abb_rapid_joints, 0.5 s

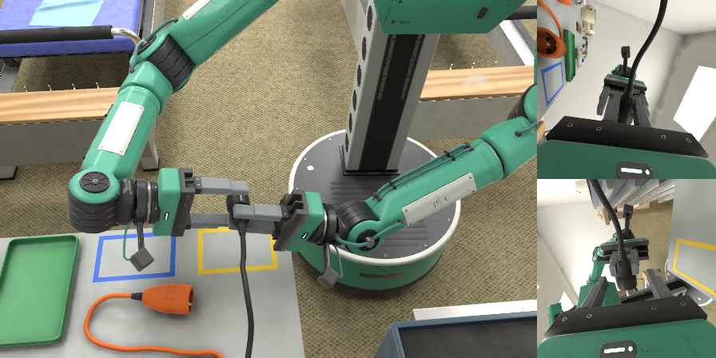R joints 37 53 -20 70 130 -106 4, 566 -418 164, -17 94 -28, 6 -28 -96, 72. L joints 66 -18 -99 46 49 38 116, 589 -410 163, 11 -95 31, -1 31 95, 23. Torso joints 603. Camera 1024 -370 802, -62 1 -78, 1 100 0
T_ROB_R: MoveAbsJ [37.1,53.3,-20.4,70.1,130.3,-106.5,4.0], vmax, fine, tool0;
T_ROB_R: g_MoveTo 71.8;
T_ROB_L: MoveAbsJ [66.3,-17.6,-98.6,46.3,49.0,37.5,116.4], vmax, fine, tool0;
T_ROB_L: g_MoveTo 22.6;
Set_torso [603.3];

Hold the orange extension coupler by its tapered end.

T_ROB_R: MoveAbsJ [59.3,57.0,-48.4,55.5,129.5,-115.0,-20.5], vmax, fine, tool0;
T_ROB_L: MoveAbsJ [66.3,-17.5,-98.5,46.6,49.0,37.4,116.1], vmax, fine, tool0;
T_ROB_L: g_MoveTo 0.1;
